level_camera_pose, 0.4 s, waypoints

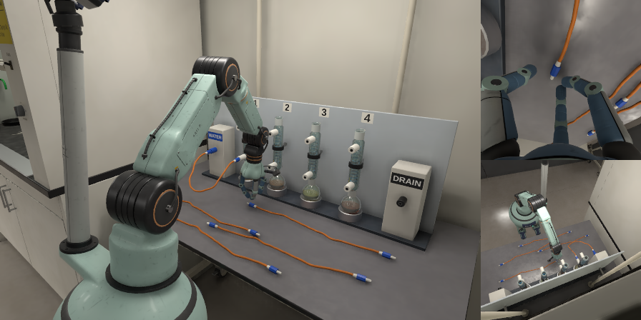R 36 568 1114, -6 100 7, -72 0 -69, 31, tips 0 -51 147, 8 5 147, -9 5 147. Base. Camera 629, 0 35 94, 100 1 0
R509642529494600507428500431031t500500500i500500500m500500500 B500500500

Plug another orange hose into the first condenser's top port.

R509644529494600507428501431021t500505500i496497500m505497500
